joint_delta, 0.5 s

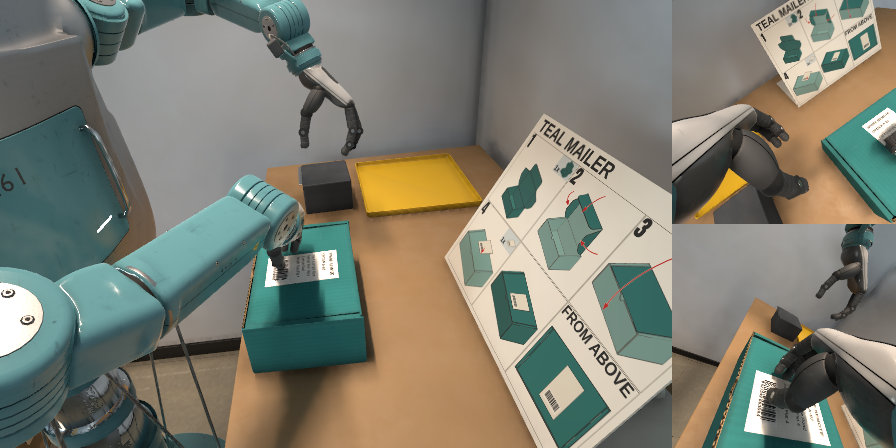R joints 67 4 -91 84 86 -38 -20, 337 176 105, -17 21 -96, 0 98 21, 23, tips 15 28 124, 21 65 126, 5 66 125. L joints 57 99 -63 128 79 -52 55, 361 377 212, -18 -32 -93, -94 -22 25, 59, tips 15 -10 125, 22 -84 126, 4 -84 125. Torso joints 354. Base. Camera 603 -369 512, -26 82 -52, 96 25 -9

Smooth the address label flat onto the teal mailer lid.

R485502496488503505479504t499496502i500500500m500500500 L500499500496502500497501t500500500i500500500m500499500 B500500500
